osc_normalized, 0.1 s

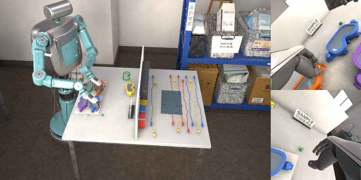R 553 -323 93, 0 0 -100, 100 2 0, 30, tips 15 24 125, 21 69 126, 4 70 125. L 421 -71 40, -1 0 -100, -99 -15 1, 12, tips 15 -32 124, 22 -59 125, 4 -59 125. Base. Camera 1545 -1636 1483, -35 72 -60, 90 44 1

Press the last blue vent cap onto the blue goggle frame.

[0.000, 0.000, 0.000, 0.000, 0.000, 0.000, 0.37, 0.000, 0.000, 0.000, 0.000, 0.000, 0.000, 0.000, 0.000, 0.000, 0.000, 0.000, 0.000, 0.000, 0.000, 0.000, 0.72, 0.000, 0.012, 0.000, 0.001, -0.009, 0.000, -0.001, -0.009, -0.001, 0.000, 0.000, 0.000]
